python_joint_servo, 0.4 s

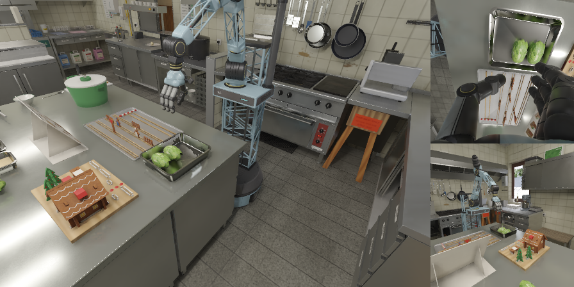R joints -18 18 -21 110 7 54 -8, 642 4 310, 0 -1 -100, 100 4 0, 56, tips 0 -4 172, 30 74 178, 0 75 178, -30 74 178. Torso joints 568. Base. Camera 1398 788 794, -67 -48 -57, -59 80 3
arm.servo_j([-0.315, 0.306, -0.365, 1.912, 0.126, 0.946, -0.146])
arm.gripper.move(0.056)
arm.move_thumb(0.000, -0.004, 0.172)
arm.move_index(0.030, 0.074, 0.178)
arm.move_middle(0.000, 0.075, 0.178)
arm.move_ring(-0.030, 0.074, 0.178)
torso.move(0.568)
base.move(0.000, 0.000, 0.000)

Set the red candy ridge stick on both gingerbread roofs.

arm.servo_j([-0.314, 0.307, -0.364, 1.911, 0.128, 0.949, -0.147])
arm.move_thumb(0.000, -0.004, 0.171)
arm.move_index(0.030, 0.075, 0.178)
arm.move_middle(0.000, 0.074, 0.178)
arm.move_ring(-0.030, 0.074, 0.177)
base.move(0.030, 0.000, -0.033)
